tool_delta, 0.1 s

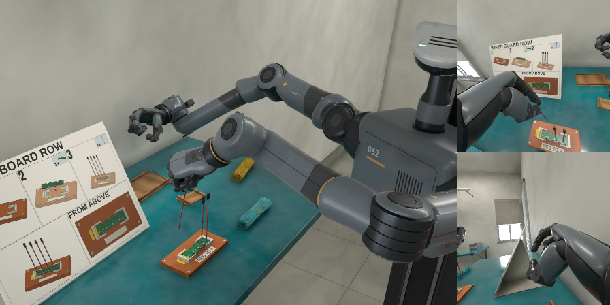R -211 591 1347, 1 44 -90, -75 -59 -30, 6, tips 17 30 108, 25 62 109, 6 44 75, -13 41 67. L -67 559 1015, -4 92 40, 100 3 3, 0, tips 16 -37 123, 24 -52 125, 6 -45 64, -14 -43 56. Camera 764, 2 42 91, 100 -5 0

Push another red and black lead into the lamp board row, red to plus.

R482476497514490506501t500500500i500500500m500500500r500500500 L487510509488490500500t503491497i499508496m500500500r500500500
